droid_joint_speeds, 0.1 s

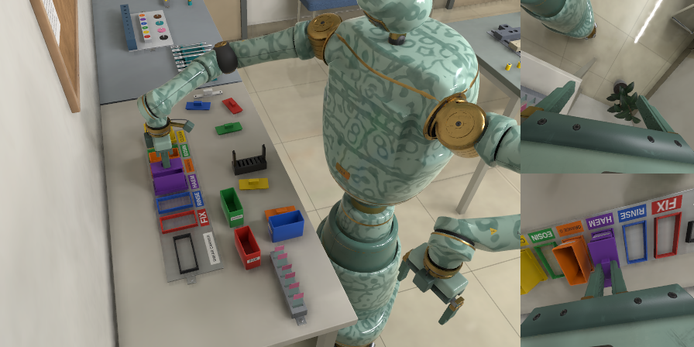R joints 70 44 -67 73 106 -108 75, 554 -338 114, 0 0 -100, 25 97 0, 13. L joints 48 104 -58 137 111 -85 61, 270 410 178, 1 -1 -100, 0 100 -1, 110. Torso joints 368. Base. Camera 823 631 1039, -37 -60 -71, -85 53 0

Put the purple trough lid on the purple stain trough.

[-0.05, -0.02, 0.00, -0.05, -0.06, 0.07, -0.02, 0.92, 0.00, 0.00, 0.00, 0.00, 0.00, 0.00, 0.00, 0.00, 0.000, 0.000, 0.000, 0.00]
